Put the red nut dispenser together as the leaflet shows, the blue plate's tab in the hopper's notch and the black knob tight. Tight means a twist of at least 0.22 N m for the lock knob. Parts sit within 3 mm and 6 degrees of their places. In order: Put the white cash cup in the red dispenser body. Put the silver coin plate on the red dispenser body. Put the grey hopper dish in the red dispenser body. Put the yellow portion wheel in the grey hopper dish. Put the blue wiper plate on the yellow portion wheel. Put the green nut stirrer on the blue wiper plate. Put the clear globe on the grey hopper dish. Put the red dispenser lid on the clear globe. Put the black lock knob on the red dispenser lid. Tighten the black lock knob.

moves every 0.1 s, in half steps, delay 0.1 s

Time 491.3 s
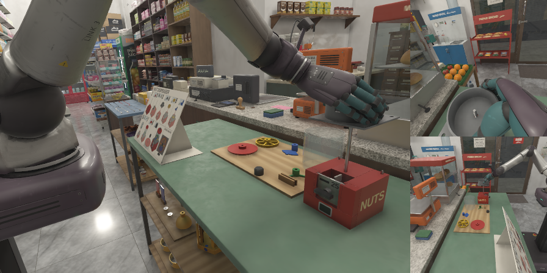C518 R580530383563570534549498413096t514485621i521607623m504605626r488606622l472600605e486460323

R498506499
R500508500
hold
hold
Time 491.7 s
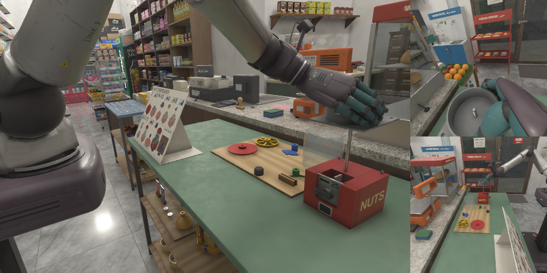C518 R580531383563570534549498413096t515485621i521607623m504605626r488606622l472600605e486460323

hold
R497502500
R497520500
R497546500499500502500
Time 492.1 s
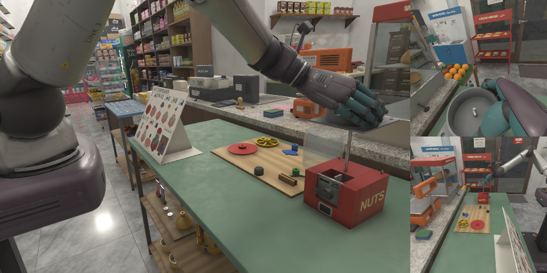C518 R580532383563570534549498413096t515485621i521607623m504605626r488606622l472600605e486461323

R498574499
R498592499e539552503
R498604499
R497604500
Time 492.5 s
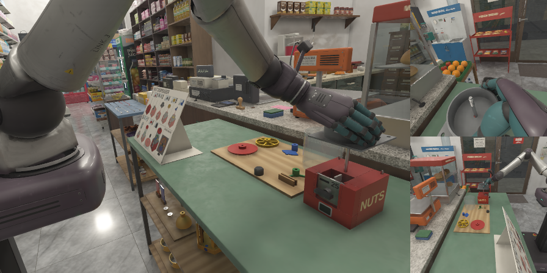C518 R580544383562571534549498413096t515485621i521607623m504605626r488606622l472600605e490465324

R497590500
R497570500500498500500
R497542500
hold
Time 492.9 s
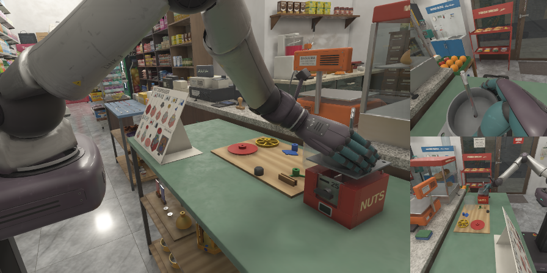C518 R580558383562571534550498413096t515485621i521607623m504605626r488606622l472600605e496474325

hold
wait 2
R497500500
R497504500
R497508500
